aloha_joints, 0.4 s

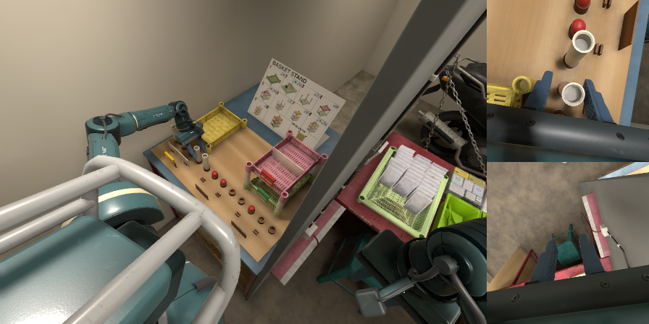R joints 132 41 -93 104 -52 106 -113, 359 -162 471, 0 0 -100, 0 100 0, 32. L joints 35 79 -55 66 -59 76 -107, 381 521 79, 8 -51 -86, -99 -15 0, 44. Torso joints 467. Base. Camera 140 -69 897, 37 44 -82, 81 -59 5
[0.608, 1.378, -0.955, 1.151, -1.027, 1.320, -1.872, 0.40, 2.302, 0.720, -1.621, 1.811, -0.915, 1.847, -1.971, 0.29, 0.467, 0.000, 0.000, 0.000]

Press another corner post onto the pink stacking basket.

[0.594, 1.354, -0.961, 1.127, -1.032, 1.299, -1.890, 0.40, 2.302, 0.720, -1.621, 1.811, -0.915, 1.847, -1.971, 0.29, 0.467, 0.000, 0.000, 0.000]
